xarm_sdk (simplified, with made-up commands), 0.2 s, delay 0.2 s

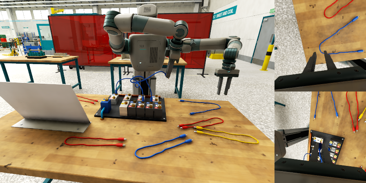R 506 57 1115, -38 -4 -92, 91 -20 -37, 13. L 465 459 964, 0 0 -100, -22 -98 0, 34. Base. Camera 1325 -202 1327, -93 9 -36, 9 100 0
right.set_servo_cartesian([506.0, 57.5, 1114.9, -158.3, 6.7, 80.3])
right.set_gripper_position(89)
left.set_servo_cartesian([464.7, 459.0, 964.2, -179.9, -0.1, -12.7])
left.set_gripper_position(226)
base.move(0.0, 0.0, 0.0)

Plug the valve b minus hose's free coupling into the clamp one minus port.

right.set_servo_cartesian([418.7, 44.9, 1079.4, -166.6, 26.6, 71.5])
right.set_gripper_position(3)
left.set_servo_cartesian([464.7, 458.8, 964.2, -179.8, -0.1, -12.7])
